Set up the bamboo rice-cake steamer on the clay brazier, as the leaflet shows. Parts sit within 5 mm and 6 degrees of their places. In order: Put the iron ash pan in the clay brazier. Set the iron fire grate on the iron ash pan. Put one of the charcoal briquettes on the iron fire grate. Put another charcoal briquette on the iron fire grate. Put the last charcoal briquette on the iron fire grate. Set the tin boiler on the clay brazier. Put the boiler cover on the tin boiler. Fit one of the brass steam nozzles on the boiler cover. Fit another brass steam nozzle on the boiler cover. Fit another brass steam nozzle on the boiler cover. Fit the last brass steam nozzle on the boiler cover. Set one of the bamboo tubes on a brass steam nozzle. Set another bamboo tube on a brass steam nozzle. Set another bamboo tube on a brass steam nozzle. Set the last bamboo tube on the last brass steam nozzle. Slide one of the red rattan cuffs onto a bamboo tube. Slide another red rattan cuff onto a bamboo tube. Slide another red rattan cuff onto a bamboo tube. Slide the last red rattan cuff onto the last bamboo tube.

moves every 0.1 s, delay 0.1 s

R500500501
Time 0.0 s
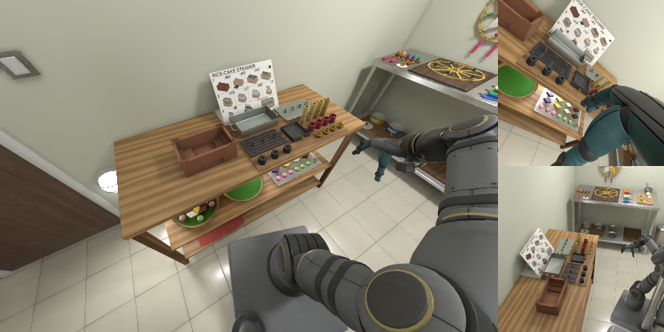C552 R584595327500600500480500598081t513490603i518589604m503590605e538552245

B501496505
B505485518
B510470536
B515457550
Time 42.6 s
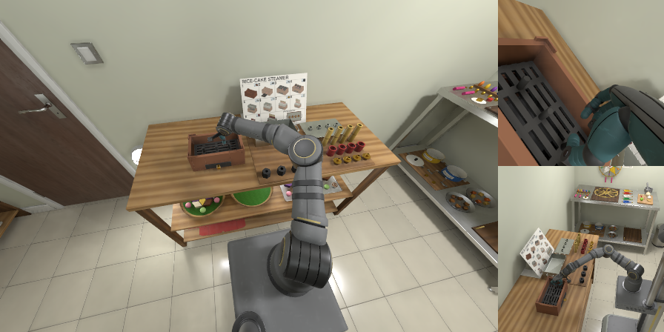C552 R468644404500600505461495592016t514520591i514559591m505536563e542587330

R563497467500489501500
R563498466500489501500
R562499466500489501500e559501457
R562499465500489501500e557508454
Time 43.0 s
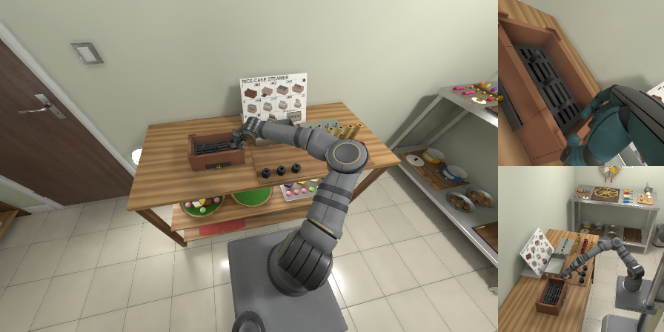C552 R488642394498600506450494586016t514520591i514559591m505536563e563582319

R561501464500490501500e554514451
R559509465500490501500
R554520467500491501500
R544534474500492501500
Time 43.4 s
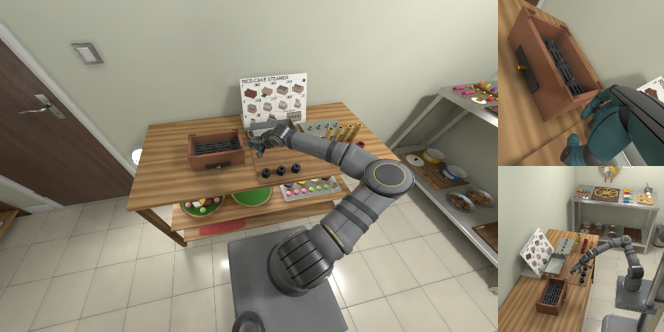C552 R508643382496600506440493580016t514520591i514559591m505536563e581586304

R532544481500494501500
R519544488e513523488
R509538494
R503525497
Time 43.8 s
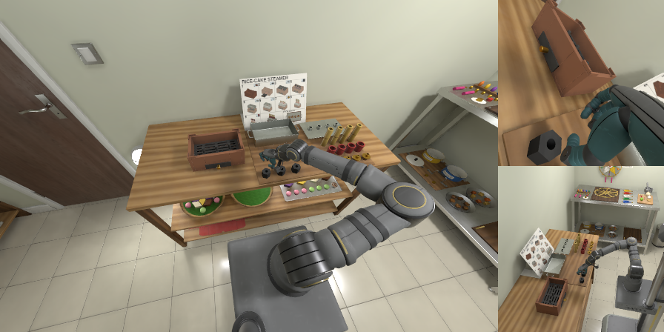C552 R520655375495600507434491575016t514520591i514559591m505536563e589594294

hold
hold
hold
hold
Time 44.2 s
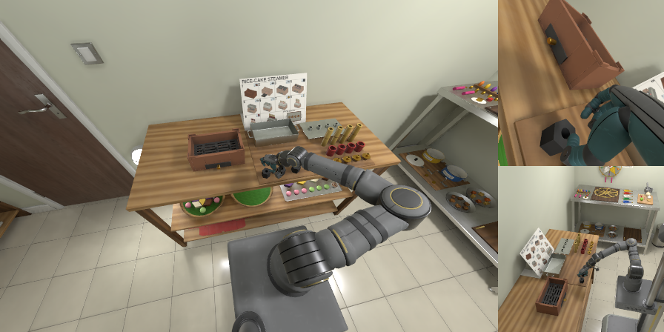C552 R521662374495600506434492575016t514520591i514559591m505536563e590596294

hold
hold
R500500501
R499501502
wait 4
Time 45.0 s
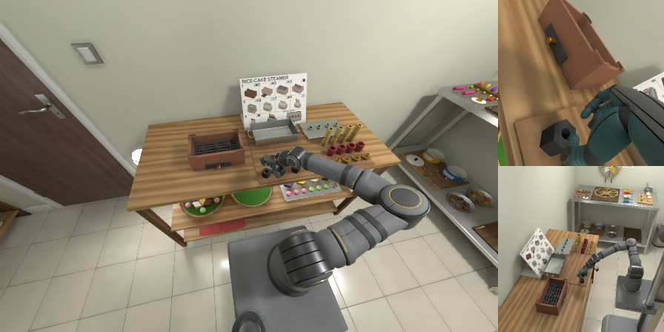C552 R521662374495600506434492575016t514520591i514559591m505536563e590596295

Rt500500501i500501502
Rt500495507i500507509m499501510
Rt500485513i501518513m498512529
Rt500475512i503524511m499531540
Rt500475506i505521504m501549532
Rt498484500i505511499m501539515
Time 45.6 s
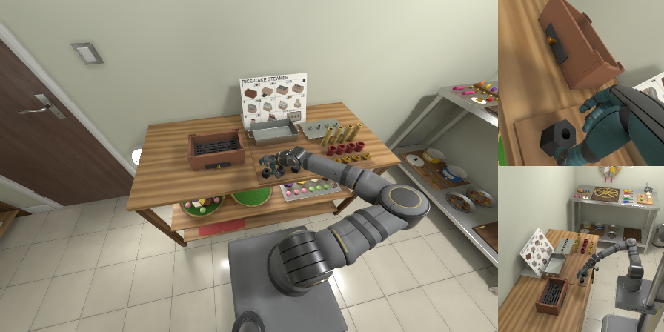C552 R521662374495600506434492575054t514501605i516582606m504554598e590596295

Rt498492498i503504499m501525502
Rt499497499m501511499
hold
hold
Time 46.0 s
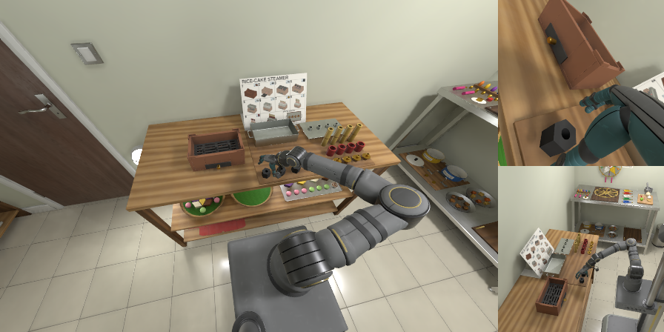C552 R521662374495600506434492575081t513490603i519588605m505588605e590596295

hold
R500508502t500510501i500494501m500494500
R500516503t500516501i500489501m500488500
R500523503t500515501i500488500m500488500
R501523502t500505500i501489500m500488500
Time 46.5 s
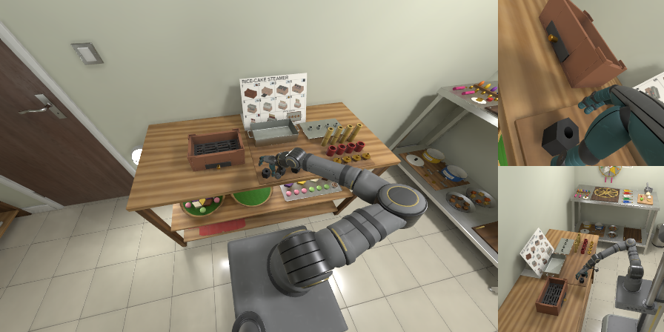C552 R521665375495600506434492575068t513500605i519580606m506581605e590597296

R500517501t500504500i501496500m500495500
R500509500i501500500m500499500
R500503500t500507500i500499500m500499500
Rt499502500m500498500
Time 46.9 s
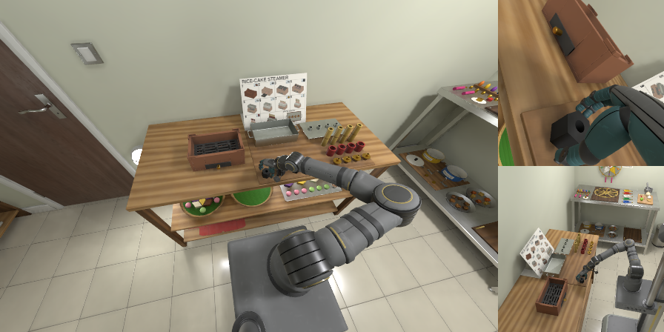C552 R521670375495600506434492575056t513506604i520574605m506574605e589599297

Rt500503500
Rt500499500i500498500
Rt500504500i500496500m500495500
Rt500504500i500496500m500495500
Rt500504500i500496500m500495500
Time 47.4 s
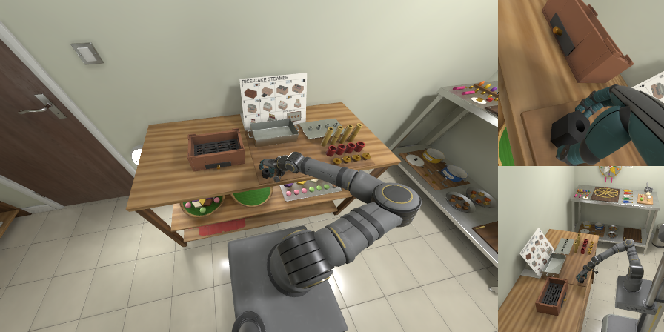C552 R521670375495600506434492575048t513510605i520570606m506570605e589599297

Rt500504500i500495500m500495500
Rt500504500i500495500m500495500
Rt500504500i500495500m500495500
Rt500504500i500494500m500495500
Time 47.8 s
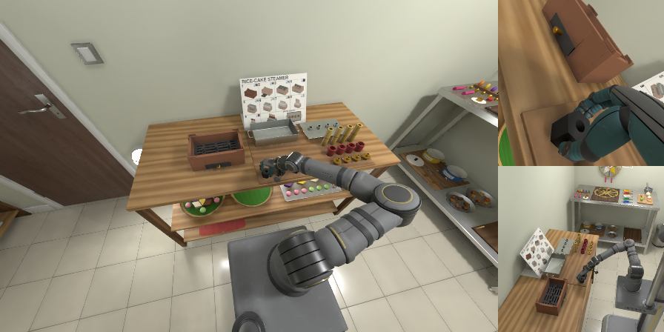C552 R521670375495600506434492575038t513514605i520565606m505564605e589599297

Rt500499500i500494500m500499500
Rt500502500i500499500m500499500
Rt500507499i499498499m500497499
Rt501512498i499497499m500495498
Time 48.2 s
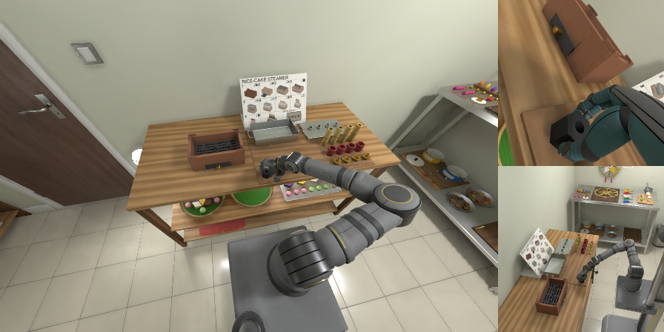C552 R521670375495600506434492575036t513514605i520562606m505562606e589599297

Rt501512498i499496499
R500493500t501512498i500494499m500494498
R500482500e501496495
R498466501e501491493
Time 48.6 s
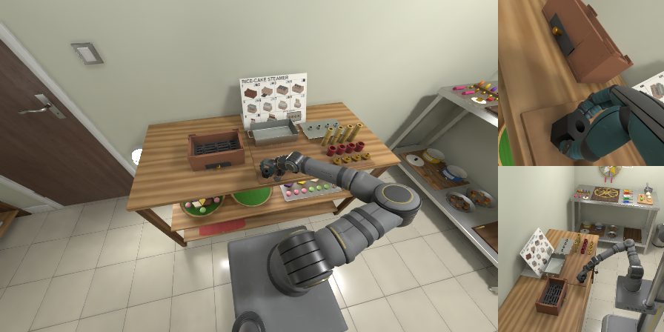C552 R521669375495600506434492575034t513516604i520562605m506562605e589598297

R496452502e499486493
R489441505e495481498
R481437509e491479505
R470441514e484479517
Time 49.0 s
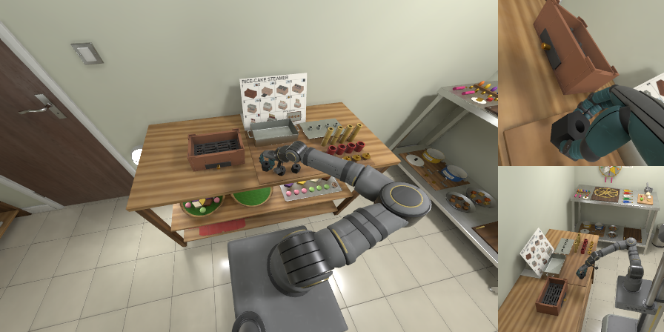C552 R519654376495600506434492575034t513516604i521562605m506562605e589594295

R458451519e476479529
R447464524e468482539
R439478527e460486545
R435490528e455491546
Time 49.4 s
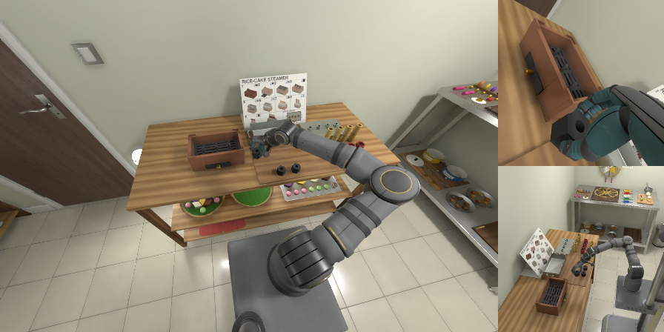C552 R505638383495600506434492575034t513516604i521562605m506562605e582588303

R433497528e451496545
R433499528
R432500527
R432501525
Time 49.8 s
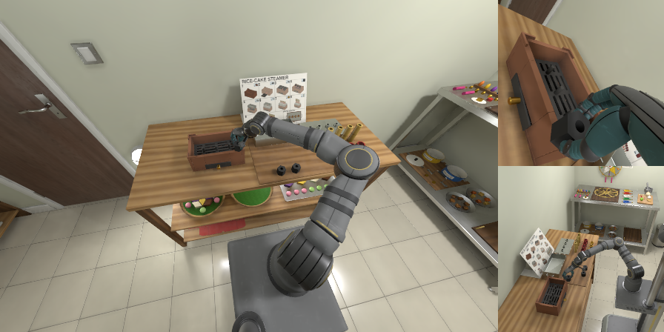C552 R484637392495600506434492575034t513516604i521562605m506562605e567585318

R432501524e439511531
R431502522
R431504521
R433509519
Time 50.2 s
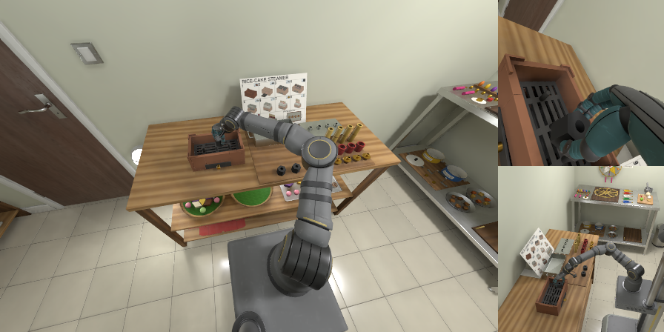C552 R461637400495600505434492575034t513516604i521562605m506562605e547588329

R437516518
R449523514
R466528510
R482525505
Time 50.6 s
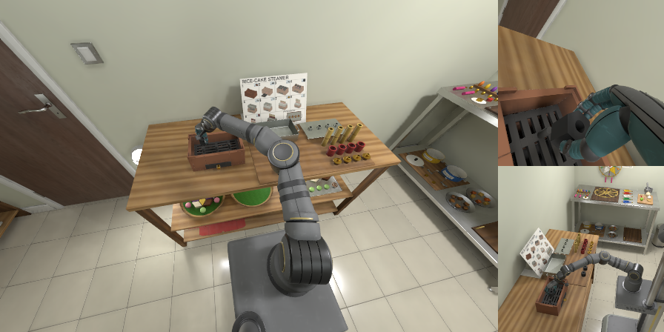C552 R442642405495600505434492575034t513516604i521562605m506562605e525595333

R493517503
hold
hold
hold
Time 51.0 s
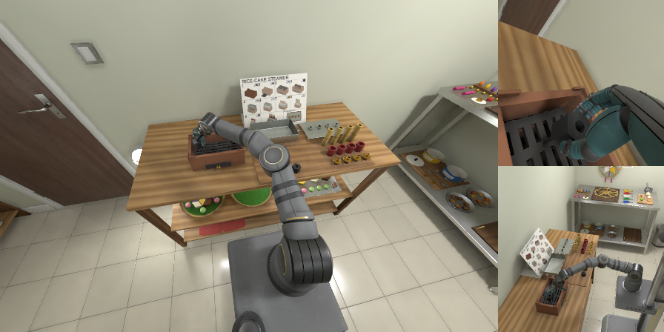C552 R438647406495600506434492575034t513516604i521562605m506562605e519599333

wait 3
R502499500
hold
hold
R501499499
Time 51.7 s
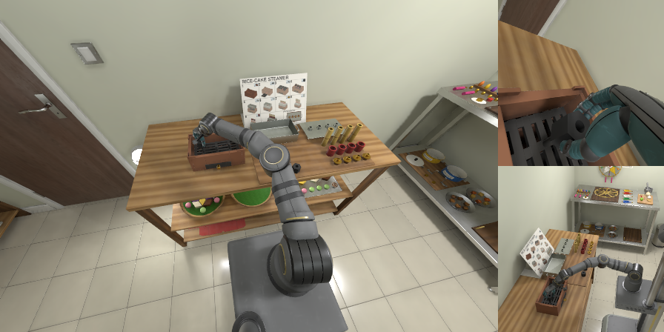C552 R439648406495600506434492575034t513516604i521562605m506562605e519599333

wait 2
R501499500
hold
R501502501499499500500
R501506502498499500500
R501510502
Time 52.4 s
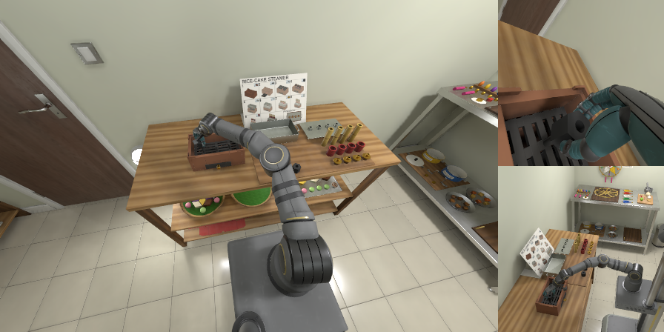C552 R439648406495600506434492574034t513516604i521562605m506562605e520599334

R501513502498500500500e498512501
R501515500
R501518500
R501520500
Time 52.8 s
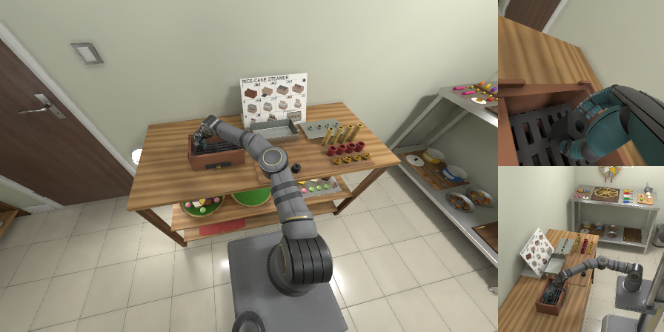C552 R439652406495600504433494574034t513516604i521562605m506562605e519602334

R501521500
R500515500
R500508500t502512498i499494499m499495499
hold
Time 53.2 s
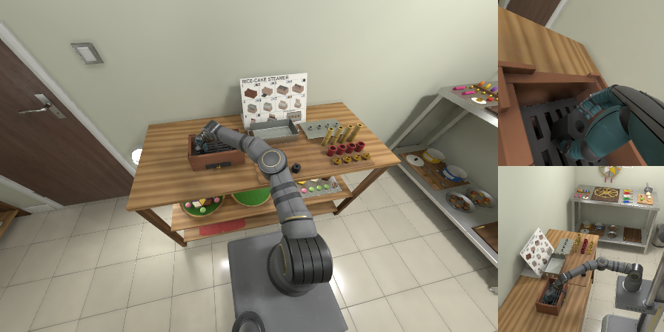C552 R439659406495600504433494574034t513516604i521562605m506562605e519605334

hold
hold
R501500500t500506499i500497500m500498500
Rt499500500i501500500m501500500
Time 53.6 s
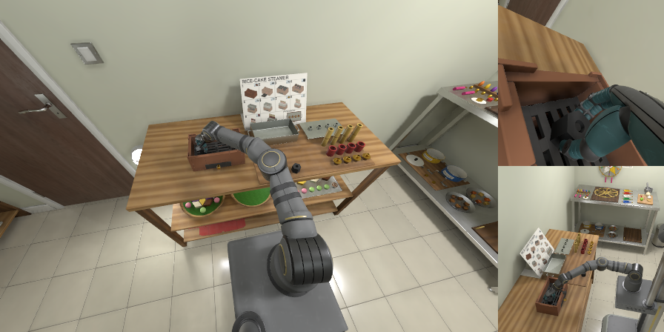C552 R439659406495600504433494574034t514515605i520562605m505562605e518606334

Rt500499500i500501500m500501500
Rt500498500i500502500m500502500
Rt500498500i499502500m500502500
Rt500497500i500503500m500503500
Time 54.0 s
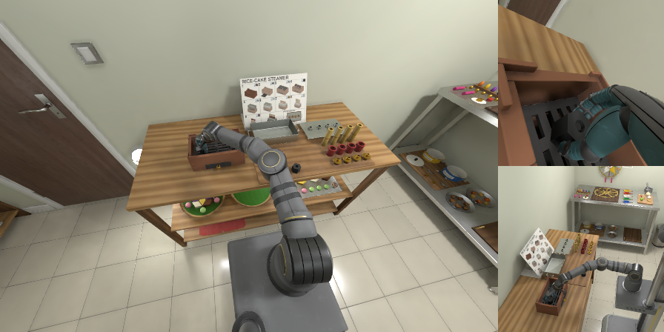C552 R439659406495600504433494574038t514513605i520564605m505564605e518606334

Rt500493500i500508500m500507500
Rt500494500i500507500m500507500
Rt499496500
hold
hold
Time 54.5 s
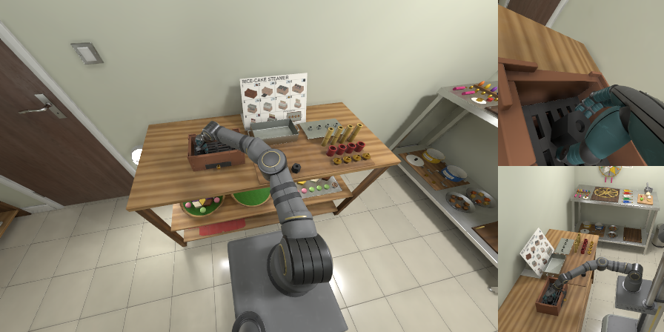C552 R439659406495600504433494574051t513507605i520571605m505571605e518606334

hold
R501492500
R501480500
R507466499
R517454498
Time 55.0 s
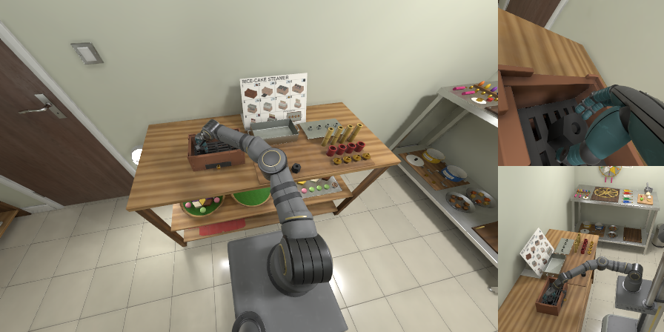C552 R439656406495600504434494574052t513507605i520571605m505571605e519605334

R533453497e536474499
R550461495e552475498
R562474493501500500500e563478494
R570487492e567482490
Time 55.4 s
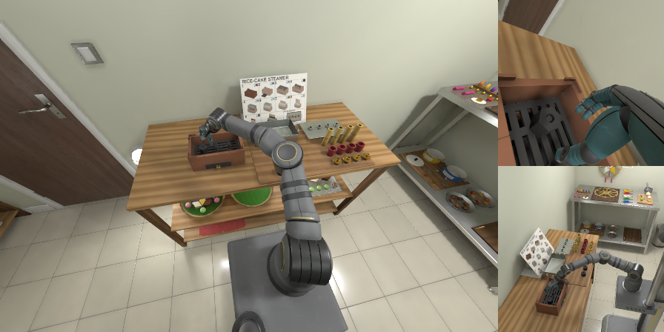C552 R450642405495600504434493574052t513507605i520571605m505571605e528597334

R572495490e566487485
R574499489e564490480
R573501486e562495476
R573502484
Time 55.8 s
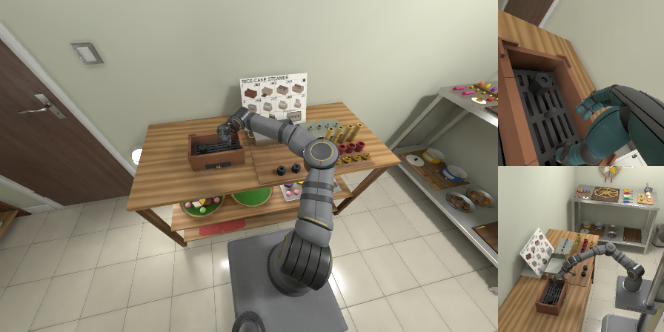C552 R473640402495600505434492574052t513507605i520571605m505571605e550591330

R572502482500500500500
R571502480
R571502477e551504460
R570502475e548508457
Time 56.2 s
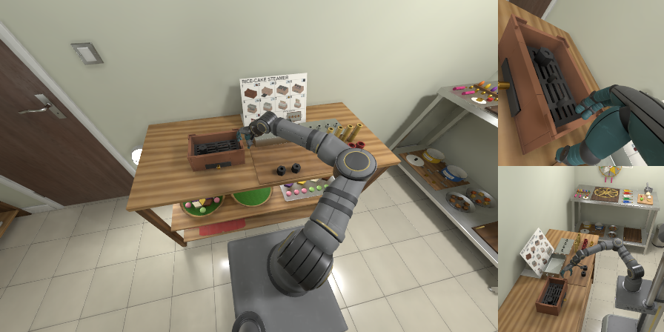C552 R496641396495600506434492574052t513507605i520571605m505571605e568590319

R569503474e544511454
R568504473500500500500e540514452
R567510473
R565517474
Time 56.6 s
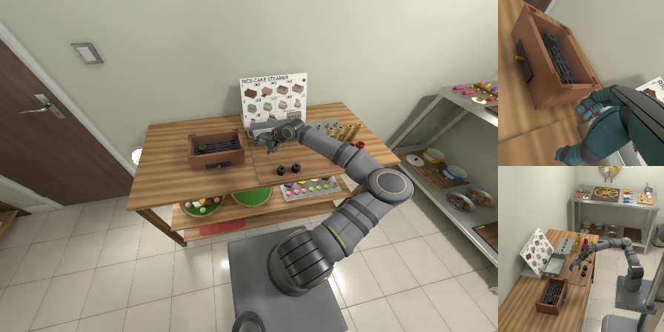C552 R519642388495600506434492574052t513507605i520571605m505571605e583593305

R558528476500500500500
R548540480
R534545486e513524475
R520543492e507521488
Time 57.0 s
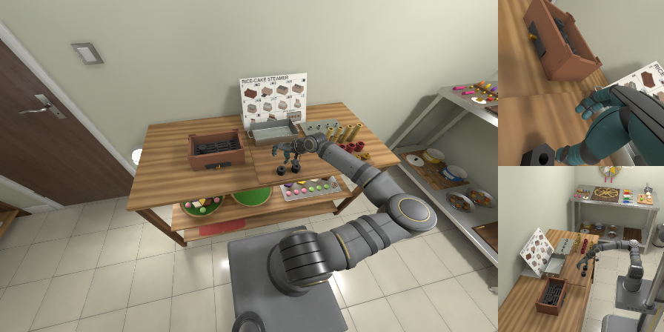C552 R537651380494600506434491575052t513507605i520571605m505571605e592599290

R510533496e504515494
R503519498e501509500
hold
hold
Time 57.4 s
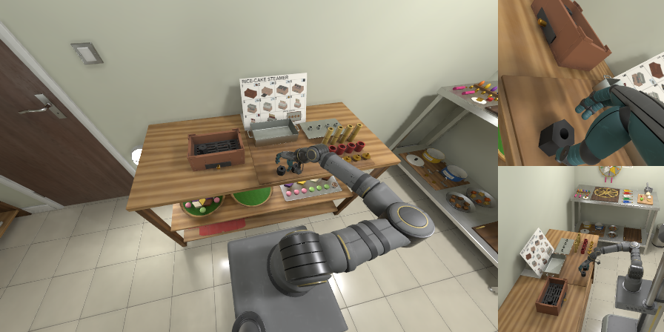C552 R541661378494600506434492574052t513507605i520571605m505571605e594605287

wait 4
R499500501
hold
hold
hold
R500509502
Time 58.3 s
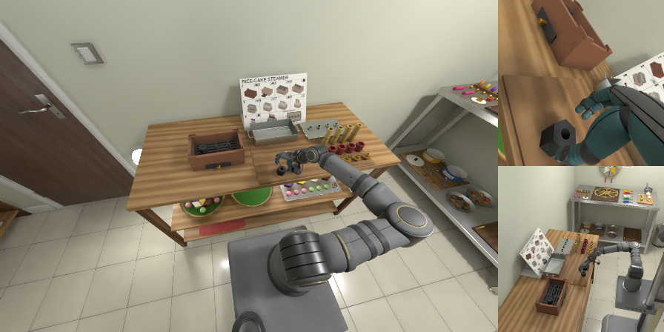C552 R540662378494600506434492575052t513507605i520571605m505571605e594606287

R500517503
R499523503
R500523502
R500517501
